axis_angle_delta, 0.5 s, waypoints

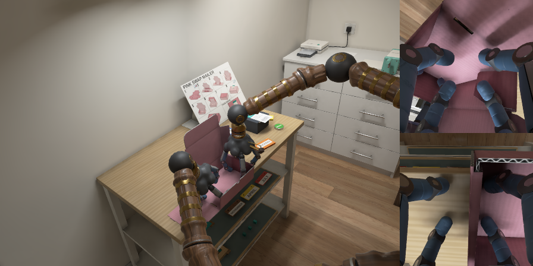R 780 -130 822, 0 -4 -100, 70 71 -3, 72, tips 0 -46 179, 47 0 179, 1 46 179, -46 0 179. L 784 80 850, 9 -51 -85, 8 86 -51, 55, tips 0 37 179, 36 -1 178, 0 -37 179, -38 0 179. Base. Camera 172 698 1683, 60 -59 -54, -74 -67 -10

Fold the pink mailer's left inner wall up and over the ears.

right position: 0.0 0.0 -1.8; rotation: -0.98 0.03 -0.21 2.4; gripper: 8.1; thumb: 0.0 0.1 0.0; index: 0.8 1.2 0.3; middle: 0.3 0.9 0.3; ring: 0.0 0.0 0.0
left position: -1.9 5.1 3.0; rotation: 0.57 -0.48 0.67 11.3; gripper: 5.8; thumb: 0.0 0.3 0.0; index: 0.6 0.1 0.1; middle: 0.0 -0.3 0.0; ring: -0.3 0.0 0.0
base: 0.0 0.0 0.0
